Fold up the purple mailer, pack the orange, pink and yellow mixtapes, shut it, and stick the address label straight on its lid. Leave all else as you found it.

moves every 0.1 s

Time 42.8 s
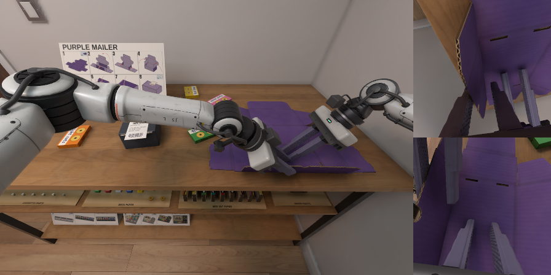C543 R567604339446584503502498600029e623548265 L561595322573569506500492600031e438534309 E506543

L501525507489499505500
R500513496498500499500 L500519505494499502500
L500508503498500500469
hold
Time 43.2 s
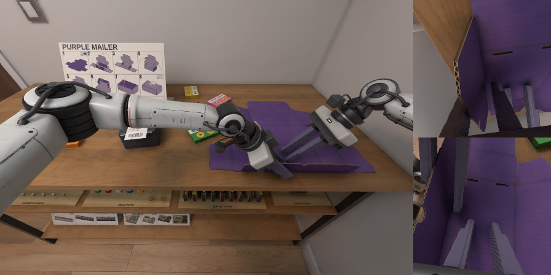C543 R567604339446584503503499600029e623548265 L561601322571570500500500600029e440540309 E506543

hold
hold
hold
hold
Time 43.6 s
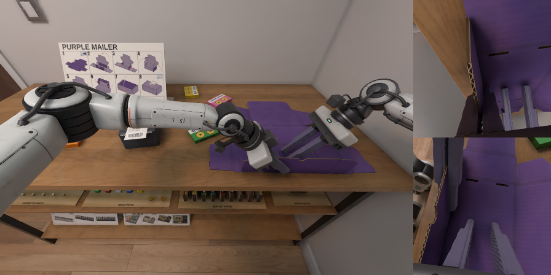C543 R567604338446584502502499600029e623548265 L561601323571570501501499600003e440540309 E506543

hold
hold
R505496497
R510479497
R512463500500501501500 L500500500
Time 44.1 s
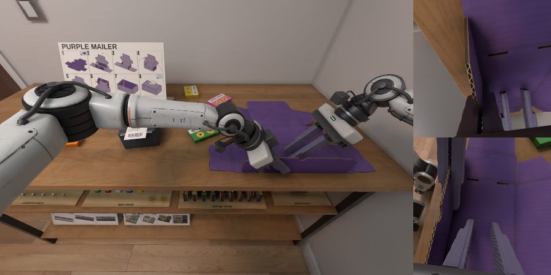C543 R569600337447585501502500600030e623546264 L561601323571570501500499600003e440540308 E506543

R510460500498503503540 L498499499
R505465502494507509540 L486499496499499500500
R501471505490511515540 L473500494
R498478505487512518540 L467500493
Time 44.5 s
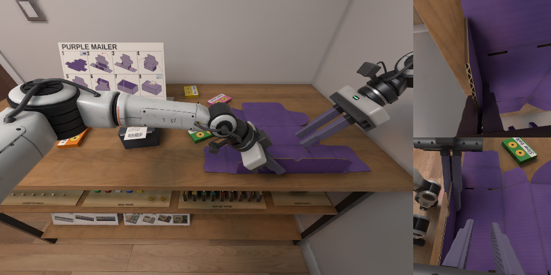C543 R571584338436577500512509599040e623543264 L555600321571570501499499600003e434538308 E506543

R496484505486512518540 L468501493
R496487505486511517540 L468501493
R496487506486510517540 L468501492499499500500e470495493
R496488505487508515527 L468501493e471495492
